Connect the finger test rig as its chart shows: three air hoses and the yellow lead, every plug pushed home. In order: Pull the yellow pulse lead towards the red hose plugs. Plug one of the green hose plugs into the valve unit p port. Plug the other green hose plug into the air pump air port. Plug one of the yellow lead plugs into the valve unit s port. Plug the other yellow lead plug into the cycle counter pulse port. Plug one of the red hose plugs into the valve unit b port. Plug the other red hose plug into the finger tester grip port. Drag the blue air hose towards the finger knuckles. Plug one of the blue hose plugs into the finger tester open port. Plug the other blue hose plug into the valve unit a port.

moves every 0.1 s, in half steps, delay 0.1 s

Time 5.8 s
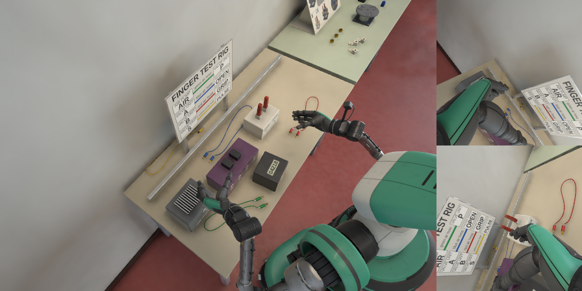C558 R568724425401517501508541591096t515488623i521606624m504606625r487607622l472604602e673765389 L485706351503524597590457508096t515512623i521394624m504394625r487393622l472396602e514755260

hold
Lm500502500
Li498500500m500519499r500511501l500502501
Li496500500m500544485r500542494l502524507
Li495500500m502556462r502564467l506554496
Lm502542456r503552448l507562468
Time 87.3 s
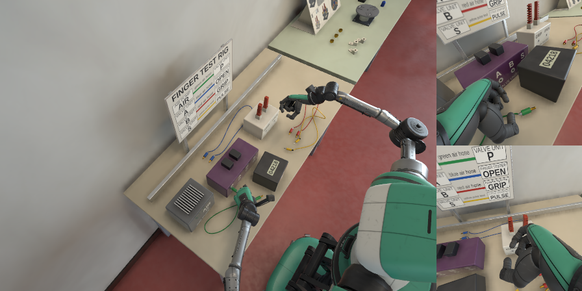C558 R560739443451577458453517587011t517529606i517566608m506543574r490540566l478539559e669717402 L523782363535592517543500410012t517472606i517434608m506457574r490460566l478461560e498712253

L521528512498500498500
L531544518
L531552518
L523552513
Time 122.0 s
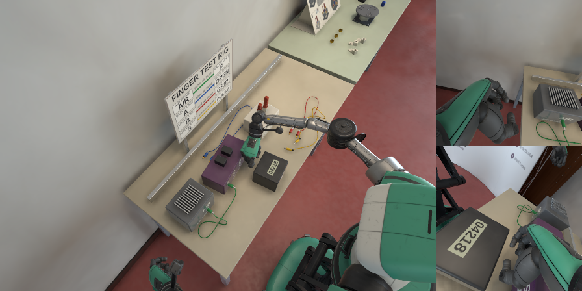C558 R528776405515598491452500412015t517526607i517568608m506543574r490541566l479539559e605716402 L448738294524578558597485480012t517472606i518434608m507456574r490460566l479461560e518708197

R500520500
R500520500
R500520500
R500520500
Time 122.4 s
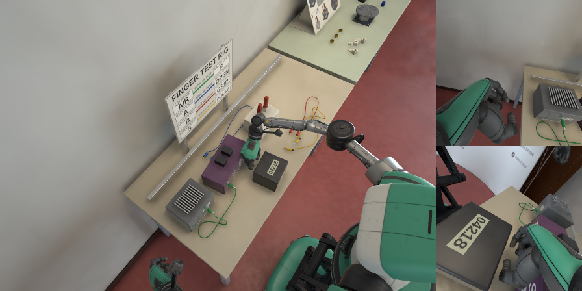C558 R528781405515598491452500412015t517526607i517568608m506543574r490541566l479539559e604718401 L448738294524578558597485480012t517472606i518434608m507456574r490460566l479461560e518708197

R502512500
hold
hold
hold
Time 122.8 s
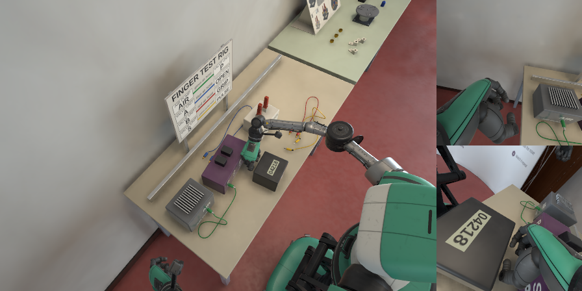C558 R528783404515598491452500412015t517526607i517568608m506543574r490541566l479539559e604718401 L448738294524578558597485480012t517472606i518434608m507456574r490460566l479461560e518708197

hold
R503500497
R507500496500498502500
R511500495
R511498494
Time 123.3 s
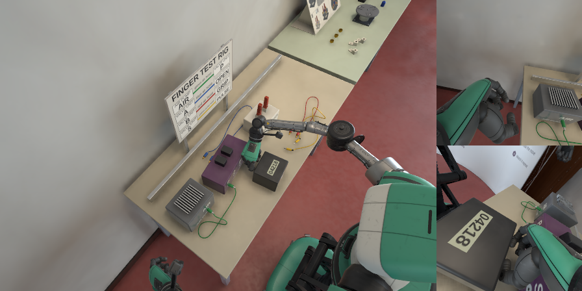C558 R529783404515599492452500412015t517526607i517568608m506543574r490541566l479539559e605718401 L448738294524578558597485480012t517472606i518434608m507456574r490460566l479461560e518708197

R511498494
R511498494
R513500493t500501500
R514500491
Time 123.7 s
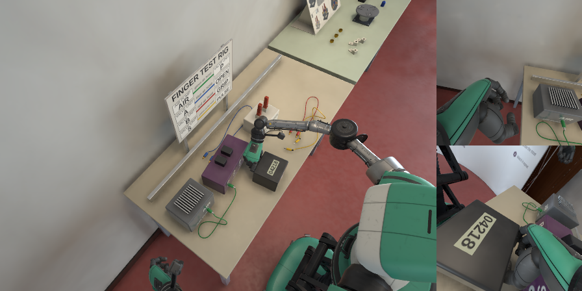C558 R531783403514599492452500412015t516526606i517568608m506543574r490541566l479539559e609718403 L448738294524578558597485480012t517472606i518434608m507456574r490460566l479461560e518708197

R518500490
R522500487t502500500i500499500
R524500487t503500500
R524500487t504500500
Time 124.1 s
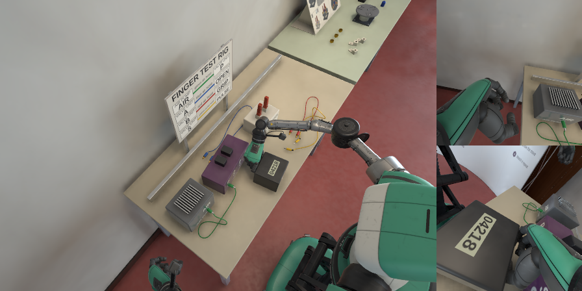C558 R532783402514599492452500412014t514527606i517569608m506543574r490541566l479539559e612718404 L448738294524578558597485480012t517472606i518434608m507456574r490460566l479461560e518708197

R524502489t505500500
R526502488t506499501i501497499
R526502490t507499501
R526500488
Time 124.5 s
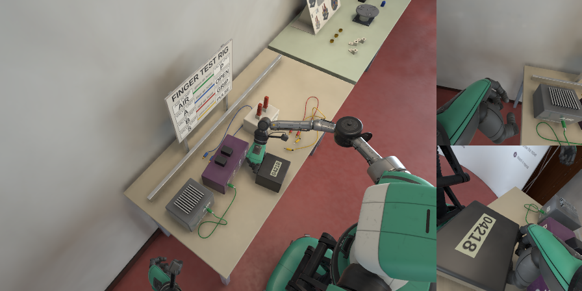C558 R534783401514599492452499412014t514527606i517569608m506543574r490541566l479539559e615717405 L448738294524578558597485480012t517472606i518434608m507456574r490460566l479461560e518708197

R526502488t508499501
R526502488t508499501
R524502489t509500501i501497499
R526502488
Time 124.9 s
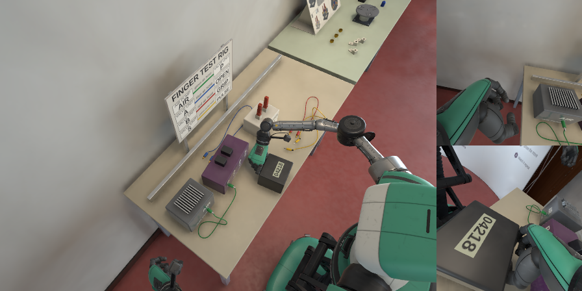C558 R537783400514599492452500412014t515526606i517568608m506543574r490541566l479539559e617717406 L448738294524578558597485480012t517472606i518434608m507456574r490460566l479461560e518708197

R526502488t510500500
R524502489
R520502489t510500500
hold
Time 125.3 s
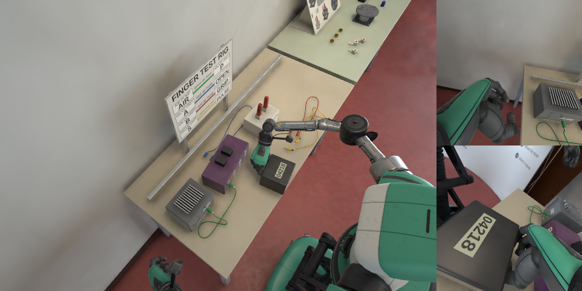C558 R539783399514599492452500412014t516526606i517567608m506543574r490541566l479539559e620717407 L448738294524578558597485480012t517472606i518434608m507456574r490460566l479461560e518708197

Rt510500500
Ri500499499
R511500494
Rt509501500
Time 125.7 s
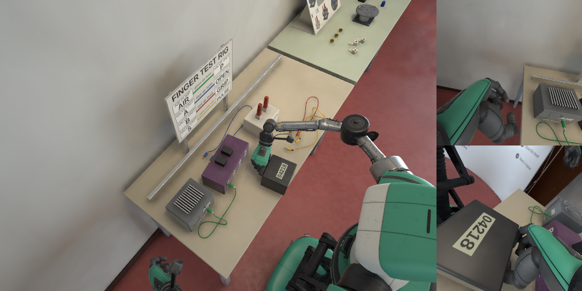C558 R540783398514599492453500412013t518526606i518566607m506543574r490541566l479539559e620717407 L448738294524578558597485480012t517472606i518434608m507456574r490460566l479461560e518708197

R507500494
R500498498i500501500
R491498504500500502500i500502501
R483492508
R480482511t503501500
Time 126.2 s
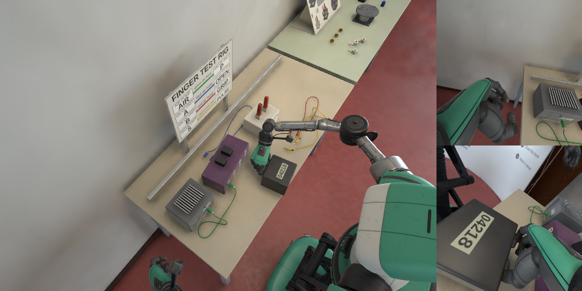C558 R538783399514599492453499412014t523526607i518567607m506543574r490541566l479539559e618717406 L448738294524578558597485480012t517472606i518434608m507456574r490460566l479461560e518708197

R484470510t498500500
R492460508t493500500
R503440514500506500500t493499500
R511422522500512500500e523462509
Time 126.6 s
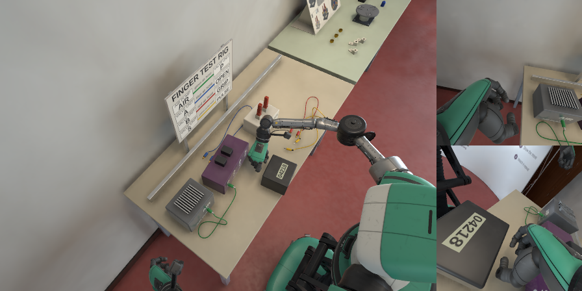C558 R536776401514599492453499412014t521527607i518568608m506543574r490541566l479539559e617714406 L448738294524578558597485480012t517472606i518434608m507456574r490460566l479461560e518708197

R521428530498530498500
R530448532496552499500t499500500
R537468537494566499500
R542474540494568499500
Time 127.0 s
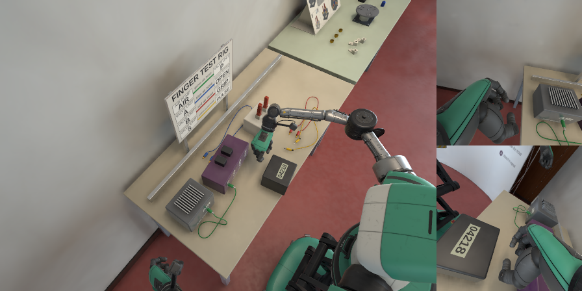C558 R539764406512599488435499424014t518526607i518568608m506543574r490541566l479539559e625709409 L448738294524578558597485480012t517472606i518434608m507456574r490460566l479461560e518708197

R544482542494568499500
R546484541494568501500
R543486538494562501500
R540486534494554501500
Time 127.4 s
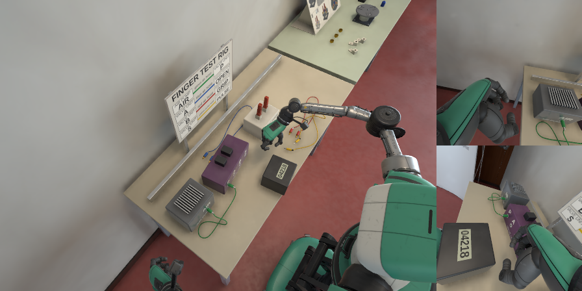C558 R547760414505598480407497464014t518526607i518568608m506543574r490541566l479539559e646708409 L448738294524578558597485480012t517472606i518434608m507456574r490460566l479461560e518708197

R535484529496536501500
R528480527500518500500
R518486518500506500500
hold
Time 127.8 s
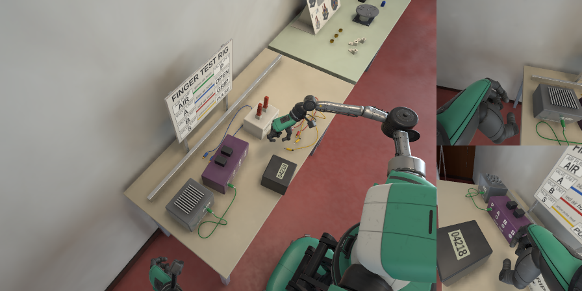C558 R555756421498598478400496491014t518526607i518568608m506543574r490541566l479539559e658707407 L448737294524578558597485480012t517472606i518434608m507456574r490460566l479461560e518708197

hold
hold
B499498500
B494492500
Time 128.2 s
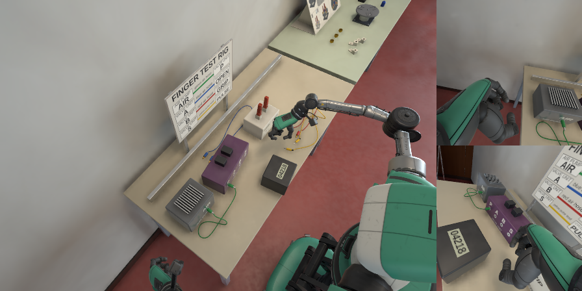C558 R556756422498597478400496492014t518526607i518568608m506543574r490541566l479539559e658707407 L448738294524578558597485480012t517472606i518434608m507456574r490460566l479461560e518708197

B487483500
B480474500
B475469500
B473467500
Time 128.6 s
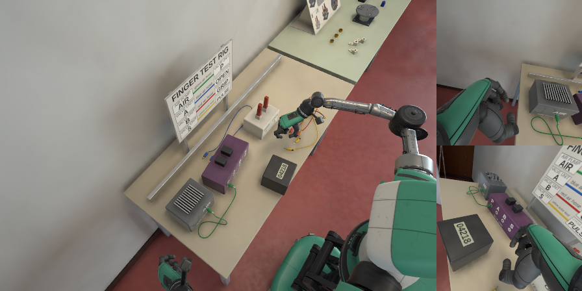C558 R567756425498597478400496492014t518526607i518568608m506543574r490541566l479539559e670707410 L460738297524578558597485480012t517472606i518434608m507456574r490460566l479461560e530708200

R502498500 B475469500
B480474501
B487483500
hold
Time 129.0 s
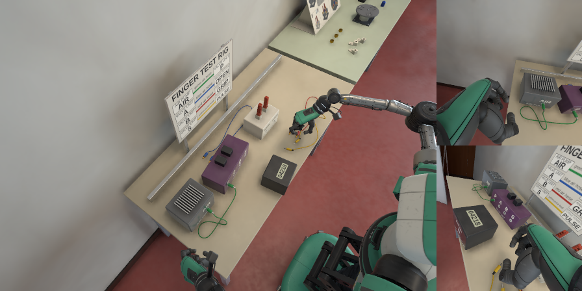C558 R581756429498597477400496492014t518526607i518568608m506543574r490541566l479539559e683707413 L474737300523578558597486480012t517472606i518434608m507456574r490460566l479461560e543708204

hold
hold
hold
hold
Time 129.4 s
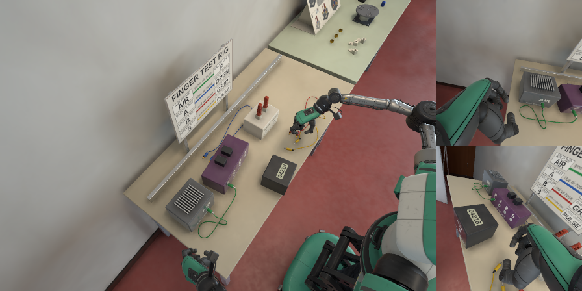C558 R580756428498597478400496492014t518526607i518568608m506543574r490541566l479539559e683707413 L473738300524578558597485480012t517472606i518434608m507456574r490460566l479461560e543708204

hold
hold
hold
hold
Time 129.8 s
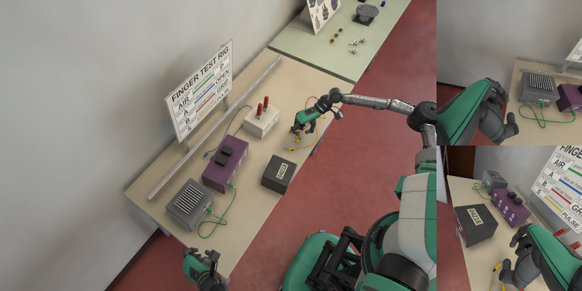C558 R581756429498597477400496492014t518526607i518568608m506543574r490541566l479539559e683707413 L474738301524578558597485480012t517472606i518434608m507456574r490460566l479461560e543708204

hold
hold
hold
Re498516500
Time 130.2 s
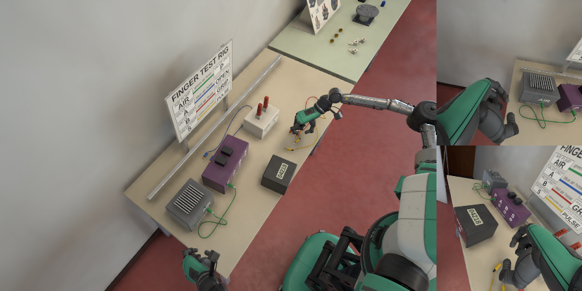C558 R581756429498597477400496492014t518526607i518568608m506543574r490541566l479539559e683707413 L474737301524578558597485480012t517472606i518434608m507456574r490460566l479461560e543708204

Re498526500
Re498526500
Re502526498
Re500528498
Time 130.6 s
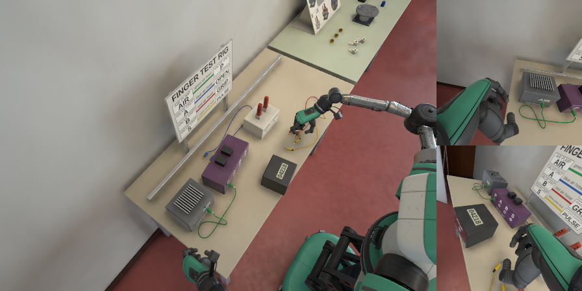C558 R581756429498597477400496492014t518526607i518568608m506543574r490541566l479539559e683712413 L474738301524578558597485480012t517472606i518434608m507456574r490460566l479461560e543708204

Re498524498
Re496526499
Re497530497
Re495532497
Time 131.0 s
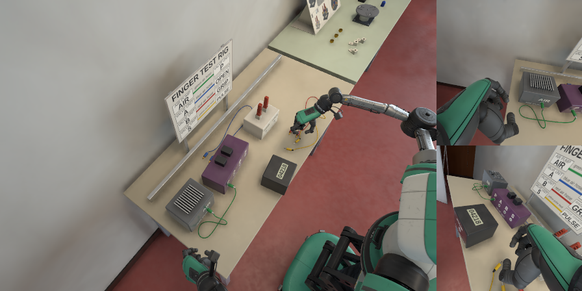C558 R581756429498597477400496492014t518526607i518568608m506543574r490541566l479539559e683718413 L474738301524578558597485480012t517472606i518434608m507456574r490460566l479461560e543708204

Re491530498
Re491536496
Re487540495
Re486546491
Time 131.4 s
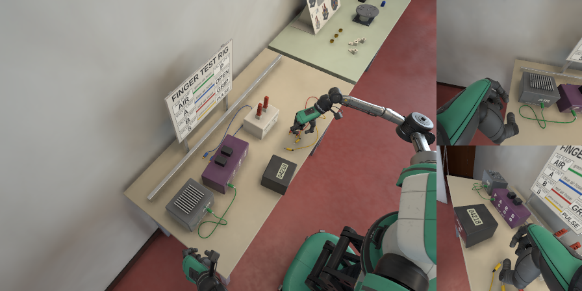C558 R581756429498597477400496492014t518526607i518568608m506543574r490541566l479539559e681725412 L474738301524578558597485480012t517472606i518434608m507456574r490460566l479461560e543708204

Re481548490
R502502500t500502500i500498500e481548488
R515512495t500504499i500497499m500500499r500500499e506524490
R531522491t500502500i500499500m500501500r500499500
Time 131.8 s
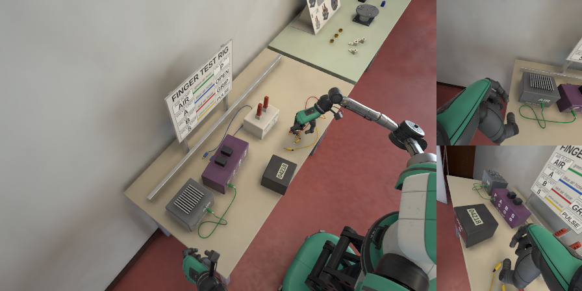C558 R582757428498597477400496492012t518528606i518566608m506543574r490541566l479539559e679734410 L474738301524578558597485480012t517472606i518434608m507456574r490460566l479461560e543708204

R555538490500502500500t500504499i501496499m500500499r500500499
R571552488500504500500t500499500i500500501m500500501r500500501
R574556494500512500500t500502499i500496499m500500499r500500499e591412484
R564550500498518498500t500498501i500501501m500500501r500500501e572360490
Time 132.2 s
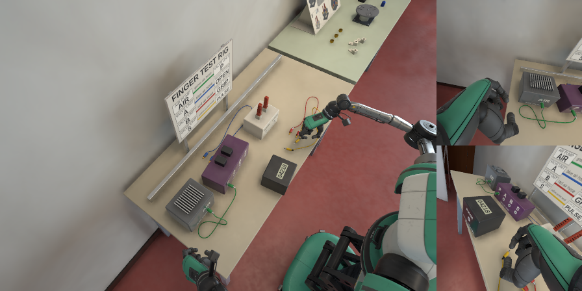C558 R595766426497597478400496496009t518529606i518564608m507543574r490540566l479539559e696724406 L474737301524578558597485480012t517472606i518434608m507456574r490460566l479461560e543708204

R556546504498526498500i500501500e539326491
R553546517498544498500e513338485
R551548528496560499500t500499500e500380482
R540540542496568499500e485412487
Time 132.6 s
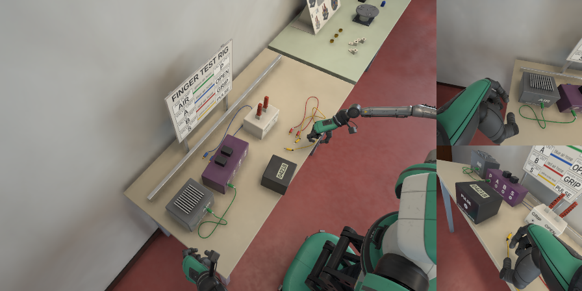C558 R606776429492597477403498525011t518528607i518565608m507543575r490540567l479539559e701693404 L473738300524578558597485480012t517472606i518434608m507456574r490460566l479461560e543708204

R525532550494568501500r500500499e456416497
R504524554494566501500e418414510
R484518559496564501500
R462510560498552500500
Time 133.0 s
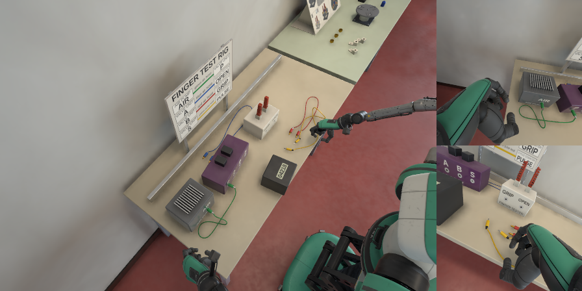C558 R608782441481596480426500567011t518528606i518565608m507543575r490540566l479539559e687677405 L474737301524578558597485480012t517472606i518434608m507456574r490460566l479461560e543708204

R449504558498536500500
R449498548500520500500
R458496534
R477496517
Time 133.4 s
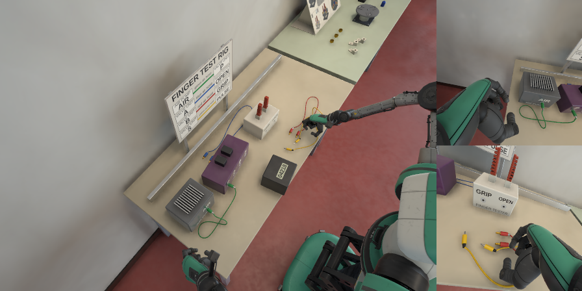C558 R598783451479596483439500579011t518528606i518565608m507543575r490540566l479539559e671674408 L473738301524578558597485480012t517472606i518434608m507456574r490460566l479461560e543708204

hold
R500498500
hold
hold
hold
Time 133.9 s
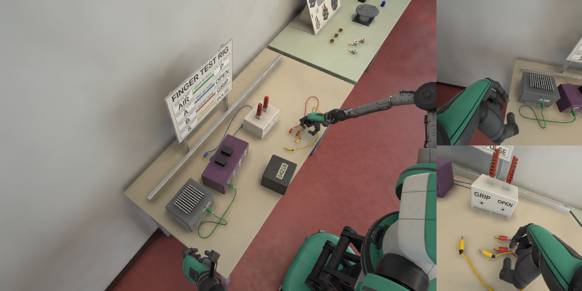C558 R597782452478596483439500579011t518528606i518565608m507543575r490540566l479539559e670674408 L474738301524578558597485480012t517472606i518434608m507456574r490460566l479461560e543708204

hold
hold
Re506502501
hold
Re508502500
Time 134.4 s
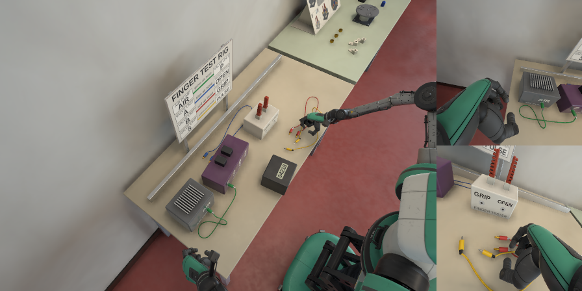C558 R597782451478596483439500579011t518528606i518565608m507543575r490540566l479539559e670675408 L474738301524578558597485480012t517472606i518434608m507456574r490460566l479461560e543708204

R502500500
Re508504500
hold
Re506504501
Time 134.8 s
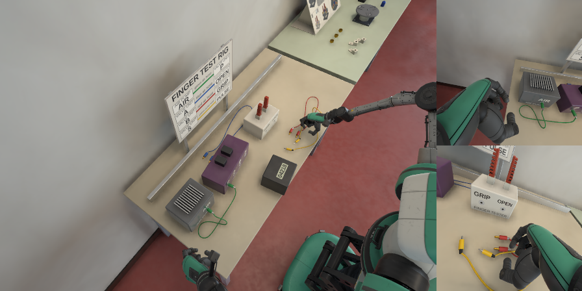C558 R597782451478596483439500579011t518528606i518565608m507543575r490540566l479539559e671675408 L474738301524578558597485480012t517472606i518434608m507456574r490460566l479461560e543708204

Re508502500
Re509506502
Re511508502
R502500500500502498500e515512503
